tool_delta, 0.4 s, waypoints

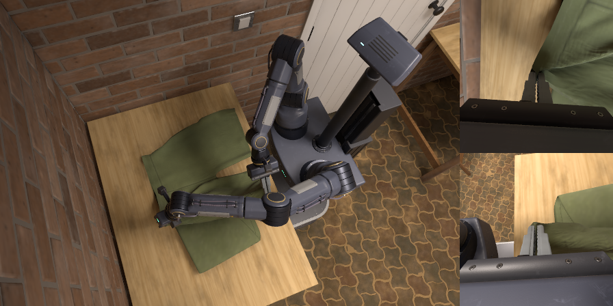R 222 1281 390, 25 75 -61, -93 1 -37, 4. L -162 1348 274, -31 95 -8, 81 31 49, 3. Base. Camera 1448, 6 92 39, 100 -6 0

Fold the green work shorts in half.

R488500524500500500499 L495501506500499509497 B500500500
